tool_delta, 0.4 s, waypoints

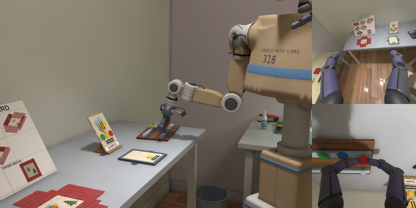R 29 446 1597, -26 96 9, -31 0 -95, 20, tips 0 -20 130, 0 17 131. L 361 -53 876, -87 46 15, 27 21 94, 126, tips 0 75 146, 0 -74 147. Base. Camera 484, 0 19 98, 100 0 0

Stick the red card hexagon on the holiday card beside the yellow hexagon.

R507582482494476546485t500502499i500496499 L500500500500500500500 B500500500
